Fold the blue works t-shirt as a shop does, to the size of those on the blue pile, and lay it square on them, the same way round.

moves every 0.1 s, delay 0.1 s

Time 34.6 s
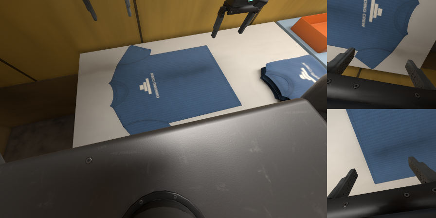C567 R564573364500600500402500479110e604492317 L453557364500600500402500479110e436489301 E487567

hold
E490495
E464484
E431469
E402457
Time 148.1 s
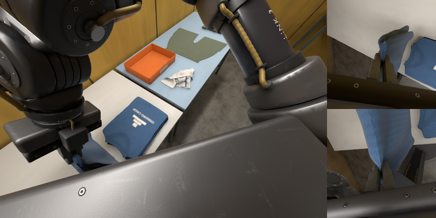C560 R445568255471587459551550570007e514505324 L402568287470587460552550570007e396474267 E485560

hold
hold
hold
hold
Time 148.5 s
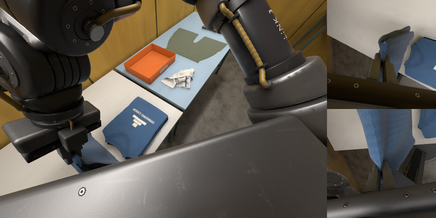C560 R445568255471587459551550570007e513505324 L402568287470587460551550570007e395474267 E485560

hold
hold
hold
hold
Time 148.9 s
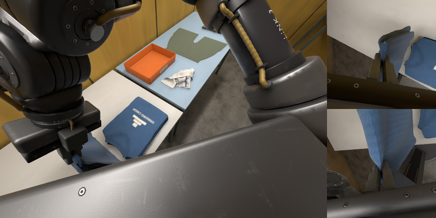C560 R445568255471587459551550570007e514505324 L402568287470587460552550570007e396474267 E485560

B499500498
B497500491
B494500480
B490500469
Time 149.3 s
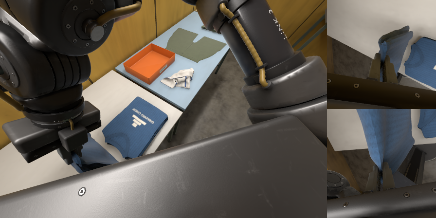C560 R445568255471587459551550570007e515505323 L402568287470587460552550570007e397474268 E485560

B487500459
R503499499500501501500 L503498500 B485501451
B482501442
B479501435
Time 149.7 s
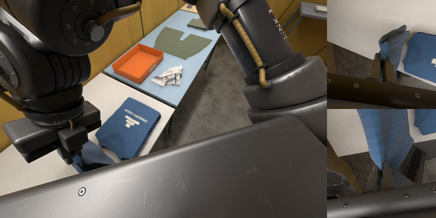C560 R445568255470586460552550569007e517505323 L402568287470587460551550570007e397474268 E485560

B478501431
B476502425
B474502421
B474502420
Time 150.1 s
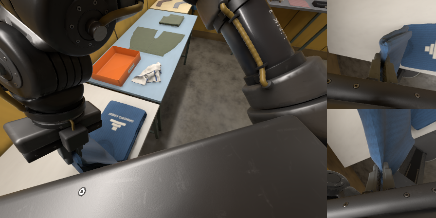C560 R445568255470586459551550569007e518505322 L402568287470587460551550570007e398474269 E485560

B474502420
L500500500 B474502419
B475502423
B476502426
